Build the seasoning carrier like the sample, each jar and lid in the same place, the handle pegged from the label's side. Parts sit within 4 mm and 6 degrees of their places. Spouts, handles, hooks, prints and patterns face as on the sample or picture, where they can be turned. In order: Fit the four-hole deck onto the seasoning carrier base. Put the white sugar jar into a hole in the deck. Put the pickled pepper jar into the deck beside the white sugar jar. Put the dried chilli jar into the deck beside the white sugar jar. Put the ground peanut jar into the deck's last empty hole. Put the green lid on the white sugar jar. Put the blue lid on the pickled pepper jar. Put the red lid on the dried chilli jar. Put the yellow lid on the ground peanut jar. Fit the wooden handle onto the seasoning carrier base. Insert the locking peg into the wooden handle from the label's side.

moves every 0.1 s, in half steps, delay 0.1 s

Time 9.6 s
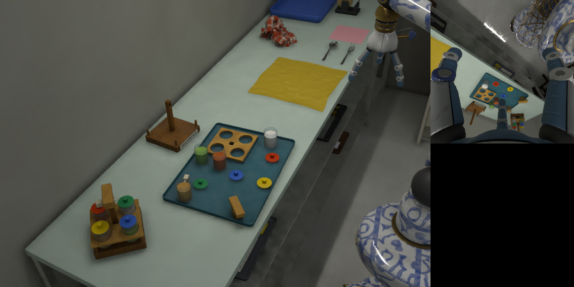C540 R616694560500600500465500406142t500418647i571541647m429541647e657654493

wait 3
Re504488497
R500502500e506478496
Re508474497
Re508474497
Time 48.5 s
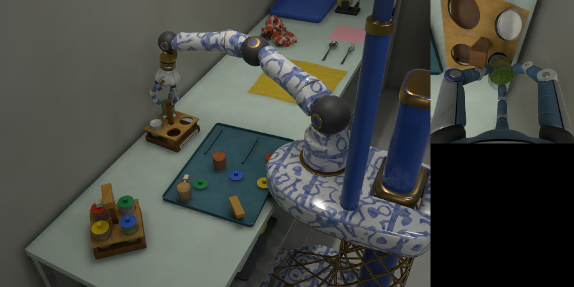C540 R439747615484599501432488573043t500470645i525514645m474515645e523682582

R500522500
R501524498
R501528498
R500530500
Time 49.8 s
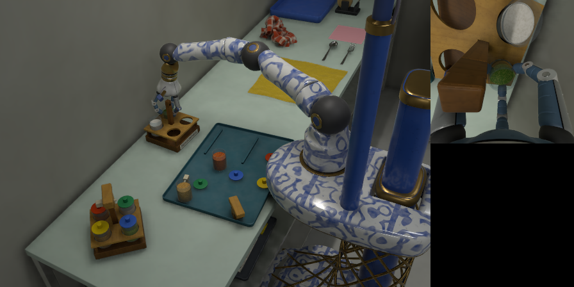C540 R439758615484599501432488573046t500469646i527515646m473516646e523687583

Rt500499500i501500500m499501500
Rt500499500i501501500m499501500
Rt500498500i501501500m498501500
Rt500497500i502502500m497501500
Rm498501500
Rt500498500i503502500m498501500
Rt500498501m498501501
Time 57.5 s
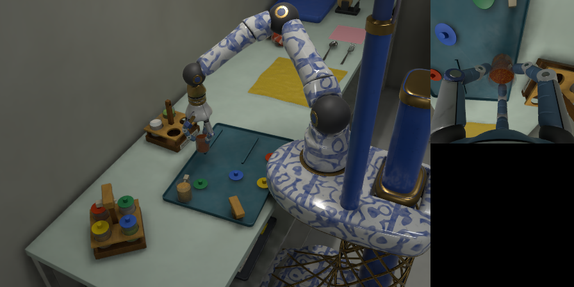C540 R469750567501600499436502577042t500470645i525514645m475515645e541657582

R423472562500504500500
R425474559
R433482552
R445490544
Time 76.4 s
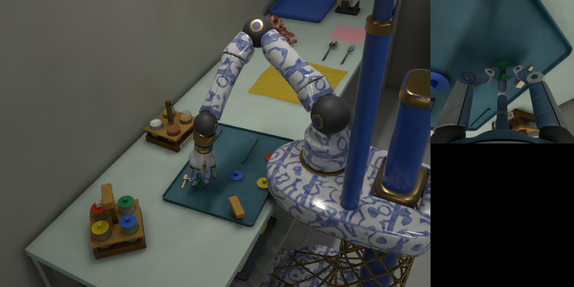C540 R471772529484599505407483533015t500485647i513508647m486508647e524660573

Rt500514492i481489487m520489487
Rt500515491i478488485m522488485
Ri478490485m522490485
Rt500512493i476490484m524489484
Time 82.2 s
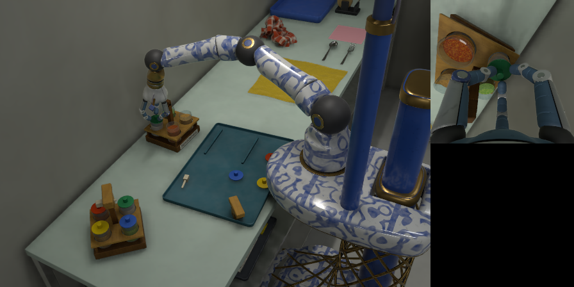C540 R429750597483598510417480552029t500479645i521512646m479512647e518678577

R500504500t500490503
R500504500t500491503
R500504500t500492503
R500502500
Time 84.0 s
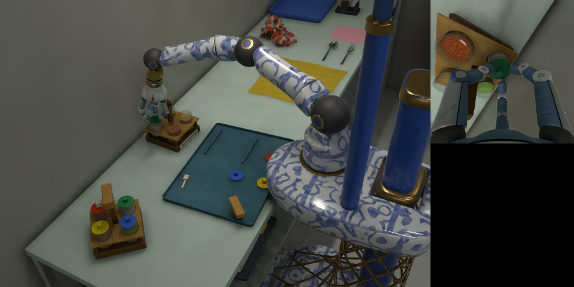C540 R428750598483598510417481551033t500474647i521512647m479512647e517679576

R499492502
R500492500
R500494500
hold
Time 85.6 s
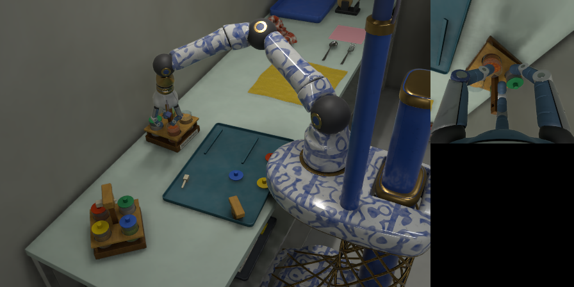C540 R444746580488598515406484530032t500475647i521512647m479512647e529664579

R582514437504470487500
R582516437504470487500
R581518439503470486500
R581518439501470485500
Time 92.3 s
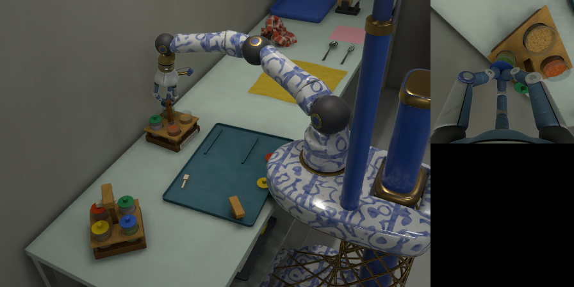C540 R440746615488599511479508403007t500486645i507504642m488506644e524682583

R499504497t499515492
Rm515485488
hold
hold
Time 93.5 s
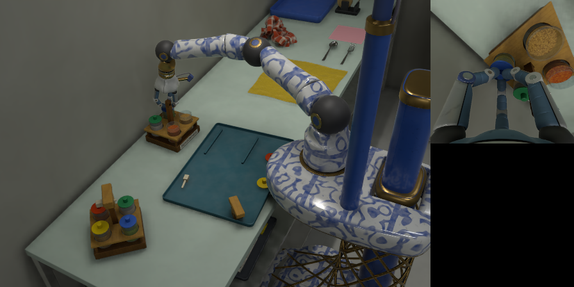C540 R439751614488598513479510403007t500486645i507504643m488506644e524683583

Rt499518490i490493493m518484486
Rt499520488i488491491m521483483
Rt499522486i485490489m523481480
Rt499522486
Rt499517490i489492492m518486486
R500500500t500506497i496497497m506495496
R500498500t500499500i501500500m499500500
R500496500t500499500i501501500m499500500
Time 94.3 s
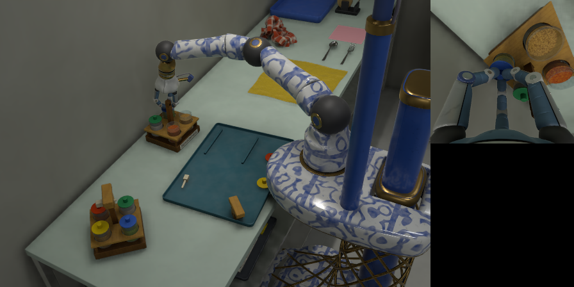C540 R439751614488598513479510403009t500485645i508504643m487506645e524683583

R500494500t500499500i502501500m499500500
R500492500t500498500i502501500m499501500
R500492500t500494500i506504501m495503500
R500494500t500493501i508505503m494504501
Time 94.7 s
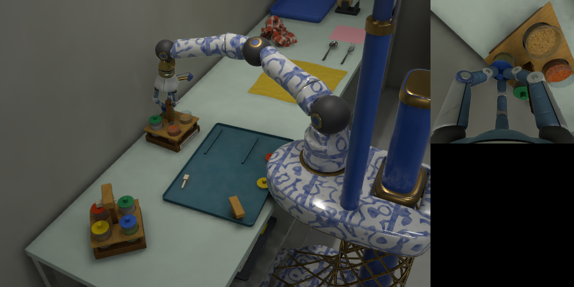C540 R439750614488598513479510403016t500482645i511506643m485508645e524682583

R500496500i508505503
Ri506504502
Ri504502501m498502501
hold
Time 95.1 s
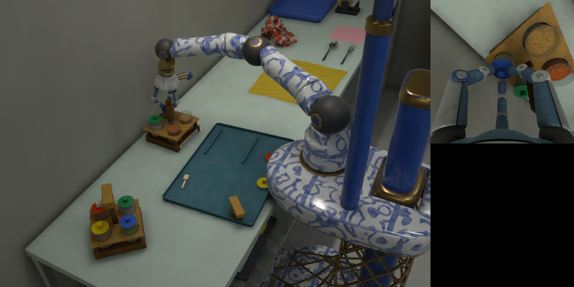C540 R439749614488598513479510403030t500476646i519511646m480511646e524682583

Ri502501501
R502498501
R504488502
R511478505
R529472510499500502500
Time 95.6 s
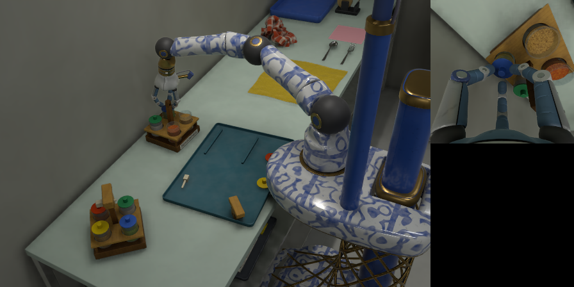C540 R440747614488598513479510403031t500476646i521512647m479512646e525681583

R547468508
R564468487496500500500
R572472457493500501500
R569480431494498499500
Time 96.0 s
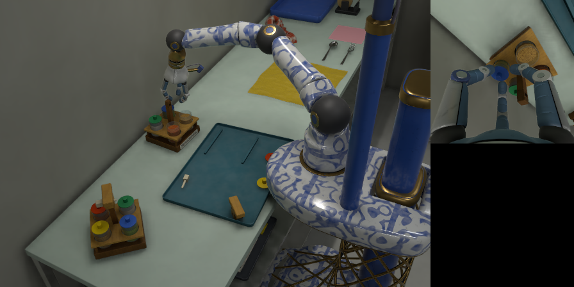C540 R451741613487598511479508403031t500476646i521512647m479512646e536675588

R559486415493498496500
R546494405491498496500
R538500399491498496500
R531504395491500496500
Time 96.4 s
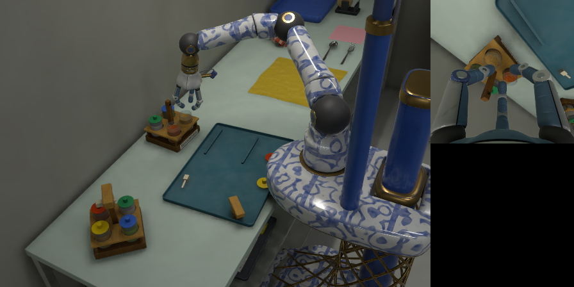C540 R463739594487599507481504402031t500476646i521512647m479512646e550665590

R525508394492500494500
R516510399494498495500
R510510407494498495500e482496491
R505508427e480502495
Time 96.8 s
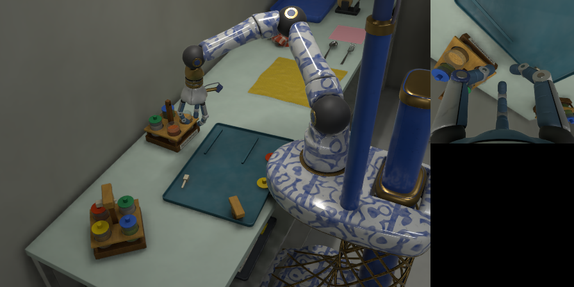C540 R468741569491600502481500402031t500476646i521512647m479512646e550660587

R500508449497500496500e481498493
R502504468e489496495
R507500481
R506498492
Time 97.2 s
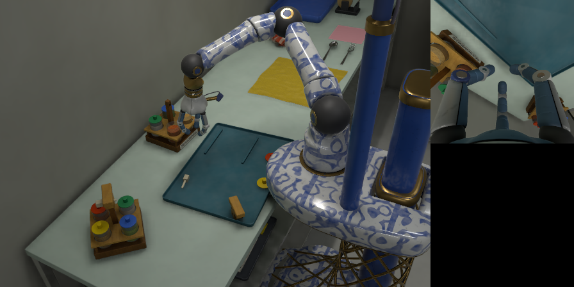C540 R469742561493600501481500402031t500476646i521512647m479512646e548659586

R502498496
hold
hold
hold
B500498500
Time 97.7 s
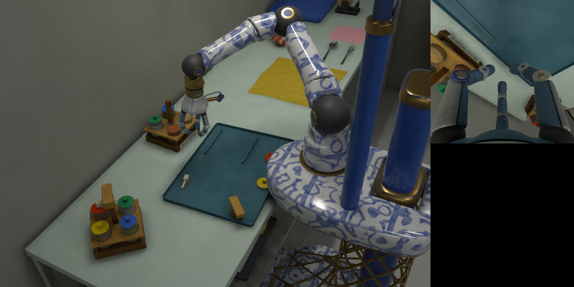C540 R469742560493600501481500402031t500476646i521512647m479512646e548659586

B499492500
B498483500
B497475500
B497467500
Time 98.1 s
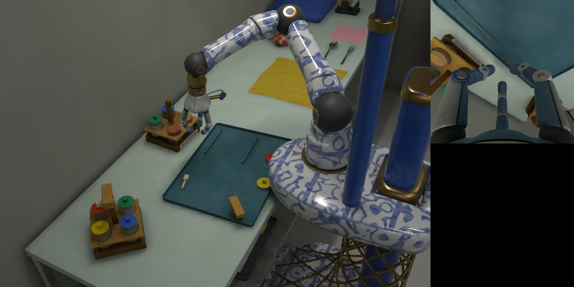C540 R473742566493600501481500402031t500476646i521512647m479512646e552659591

B496461500
B496456500
B495452500
B495450500
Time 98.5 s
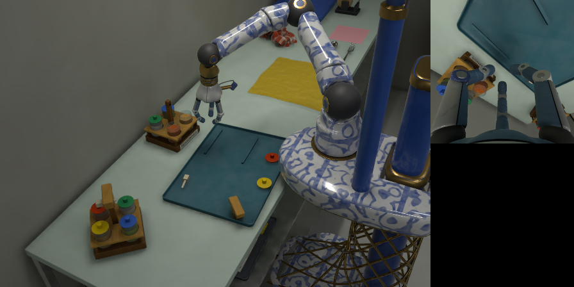C540 R484742582493600501481500402031t500476646i521512647m479512646e563659607

B495449500
B495450500
B495453500
B496457500
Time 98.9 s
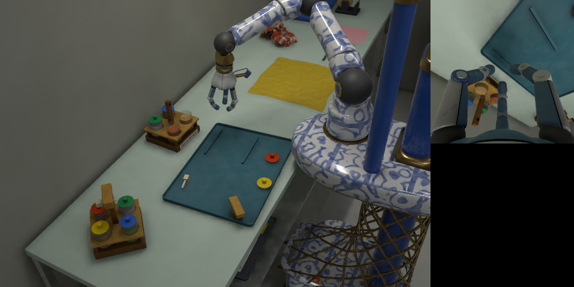C540 R497742600493600501481499402031t500476646i521512647m479512646e575659625

B497463500
B497469500
R499500497 B497477500
B498485500
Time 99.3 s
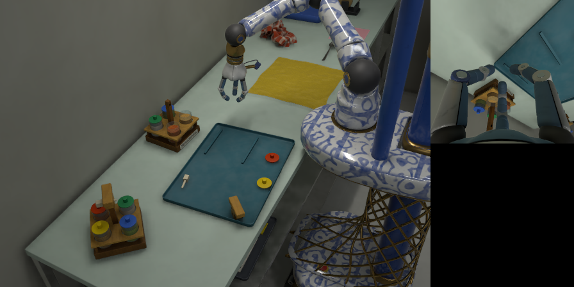C540 R505742612492600501481499402031t500476646i521512647m479512646e583659637

B500493500
hold
hold
hold
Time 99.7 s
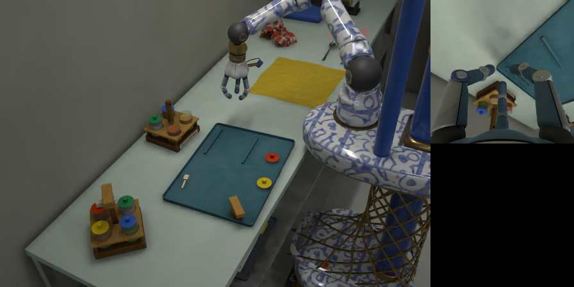C540 R505742613493600501481499402031t500476646i521512647m479512646e584659638

hold
hold
hold
R510506485
R520512468501500503500
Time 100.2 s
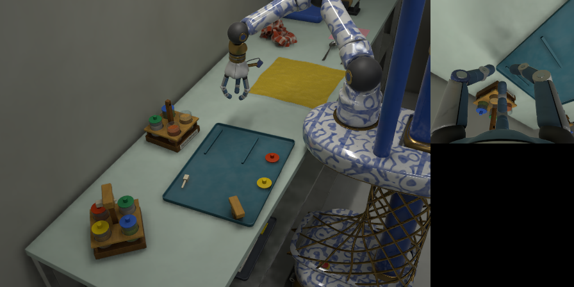C540 R506742612493600501481500402031t500476646i521512647m479512646e584659638

R531518446499500502500
R539524430497500501500
R546528420496498500500
R551530414494498499500
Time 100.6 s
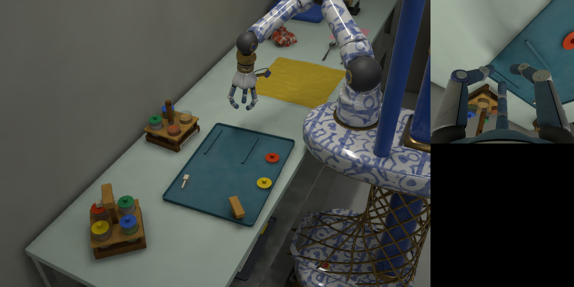C540 R514747597491600500482498402031t500476646i521512647m479512646e584656636

R553532410493498496500
R551534409491498496500e472506493
R551534409491498496500e466510492
R551534414491498496500
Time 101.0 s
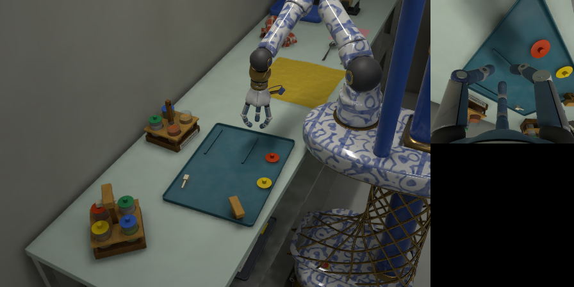C540 R526755577493600495483494402031t500476646i521512647m479512646e578656634

R548532419491500496500
R542530427492500494500
R533526447494498495500
R521522466
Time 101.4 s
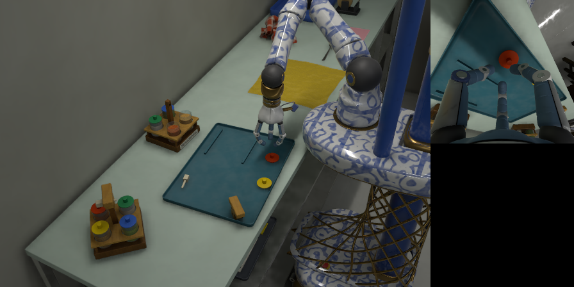C540 R535762561497599490483489402031t500476646i521512647m479512646e568657629

R510520485496500498500
R502516496
R499510502
R499504502
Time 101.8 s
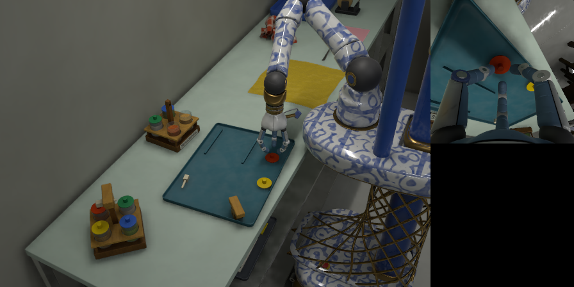C540 R536765559497599488483488402031t500476646i521512647m479512646e565660629

hold
hold
R496514498
R494528499501500498500
R494530499
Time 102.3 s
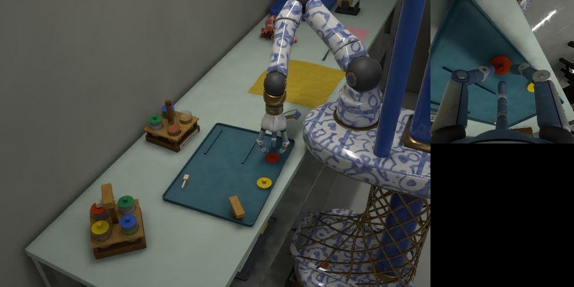C540 R535768559498599488483488402031t500476646i521512647m479512646e563662628

R498526499
R502514501
R500504500
hold
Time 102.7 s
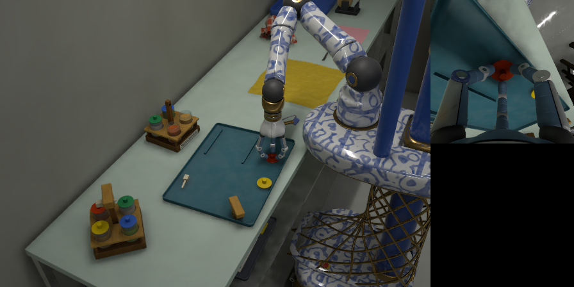C540 R535772559498599488483488402031t500476646i521512647m479512646e561664628

Rt500499500
Rt500502500i497498500m502499500
Rt500508500i492496500m507496500
Rt500505500i497498499m503498500
Rt500507497i491495495m509495496
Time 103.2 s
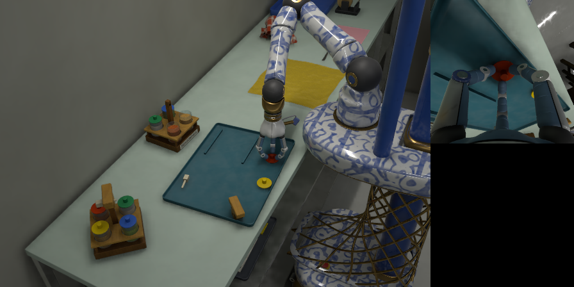C540 R535772559498599488483488402026t500479646i518510647m481511647e561664628

Rt500514493i481489489m519489489
Rt500500501i500500501m500500501
Rt500498503i505505503m496504502
Rt500498501i495501499m505500498
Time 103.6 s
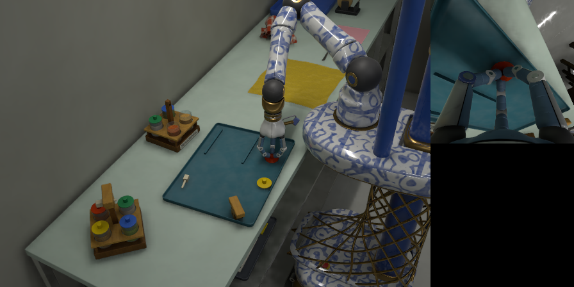C540 R535772559498599488483488402012t500487644i513505645m486506645e561664628

Rt500511494i483491490m518491490
Rt500520488i472484480m528485481
Rm526487482
hold
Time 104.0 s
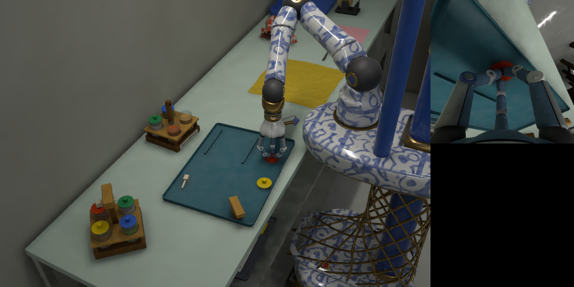C540 R535772559498599488483488402006t500492642i512504644m488504644e561664628

hold
Rt500514491i474489481m526489482
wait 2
R502486501
R502476501
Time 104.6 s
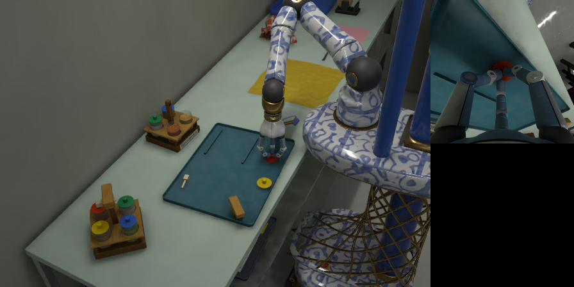C540 R535772559498599488483488402006t500492642i512504644m488504644e561663628

R502474501499502502500
R496476503499506502500
R478474509500510500500
R453472515498514499500i473490481m526490482
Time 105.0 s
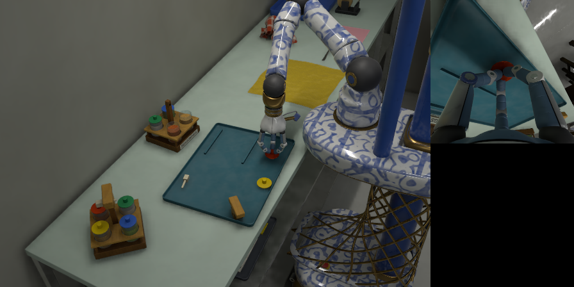C540 R534766559497599488480488403006t500492642i512504644m488504644e565660629

R432470520498518499500
R417468524499522502500
R409468527499524502500
R406468528499526502500
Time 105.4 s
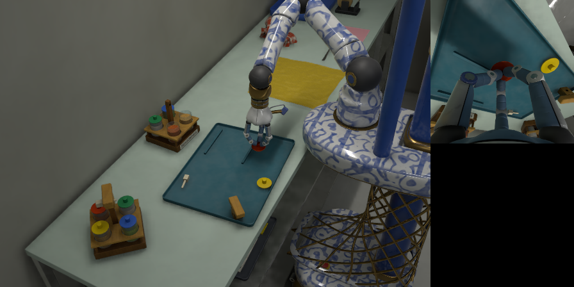C540 R518759564495599488466487407005t500492642i512504644m488504644e565660629

R406470528500528500500
R406472528500530500500e472516489
R405474527499530502500
R405476527499530502500
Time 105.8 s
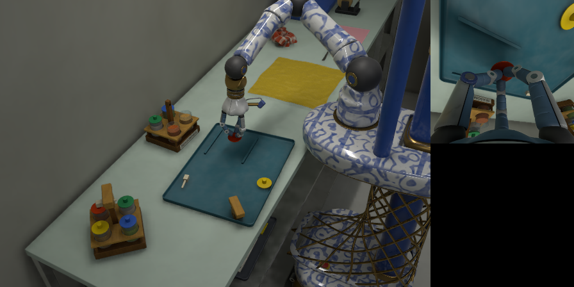C540 R497753571494599488447486417005t500492642i512504644m488504644e559663626

R406476528500530500500
R405476527502530501500
R404478529502528501500
R404480524502526501500t500513492i472490481m527490481e451552474
